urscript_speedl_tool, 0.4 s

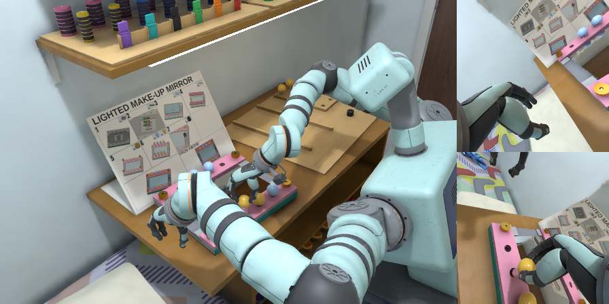R 9 663 764, 0 100 0, -98 0 22, 23, tips 14 21 105, 18 57 105, 4 57 105. L -151 618 590, 1 100 0, 84 -1 -54, 42, tips 12 -12 104, 18 -66 105, 3 -67 105. Base. Camera 754, -3 56 83, 100 5 0

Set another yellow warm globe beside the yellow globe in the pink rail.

speedl(in_tool([-0.003, -0.001, 0.008, 0.00, 0.00, 0.00]), a=5) # right
rq_move(231) # right
set_thumb([0.000, 0.000, 0.000]) # right
set_index([0.000, 0.000, 0.000]) # right
set_middle([0.000, 0.000, 0.000]) # right
speedl(in_tool([0.000, 0.000, 0.000, 0.00, 0.00, 0.00]), a=5) # left
rq_move(123) # left
set_thumb([0.000, 0.000, 0.000]) # left
set_index([0.000, 0.000, 0.000]) # left
set_middle([0.000, 0.000, 0.000]) # left
set_base([0.000, 0.000, 0.000])
